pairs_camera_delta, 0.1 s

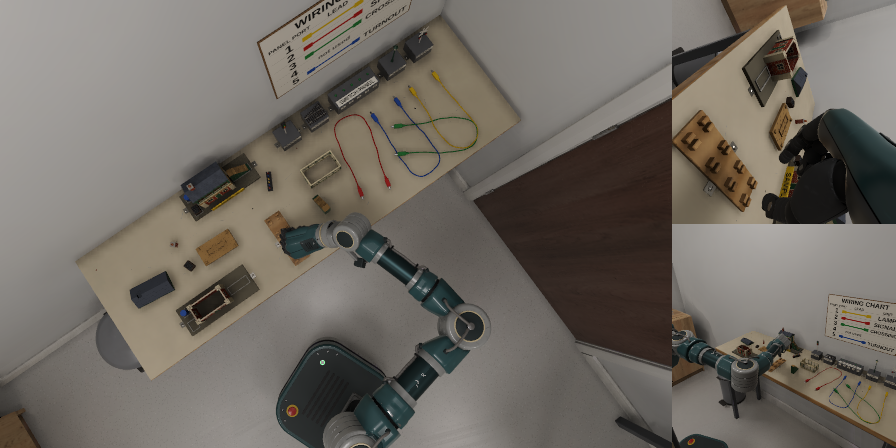R -114 31 1178, -39 -31 87, -79 60 -14, 21, tips 15 22 125, 15 72 126, 7 44 74, -10 40 66, -21 39 59. Base. Camera 1277, 0 -10 -99

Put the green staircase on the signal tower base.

position x=+41 y=-32 z=+6 rotation rx=+0.0 ry=+1.2 rz=-0.9 grip=-1 thumb thumb_x=+0 thumb_y=+0 thumb_z=+0 index index_x=+0 index_y=+0 index_z=+0 middle middle_x=+0 middle_y=+0 middle_z=+0 ring ring_x=+0 ring_y=+0 ring_z=+0 little little_x=+0 little_y=+0 little_z=+0 | base forward=+0 left=+0 turn_left=+0.0
